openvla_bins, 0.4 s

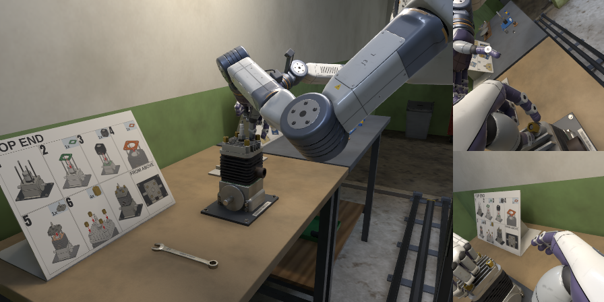R 101 -131 1166, -15 78 -61, -98 -5 18, 96, tips 15 -20 119, 21 114 120, 4 115 121, -13 115 117, -28 112 97. L 87 -46 1028, 0 96 30, -51 26 -82, 0, tips 4 -36 124, 27 -56 125, 7 -45 69, -10 -41 62, -22 -41 56. Base. Camera 469, 0 -96 -29

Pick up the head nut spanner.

128 128 128 128 128 128 255 128 128 128 128 128 128 128 128 128 128 128 128 128 128 128 128 128 128 128 128 128 12 130 129 129 126 126 128 128 128 129 128 128 128 128 128 128 128 128 128
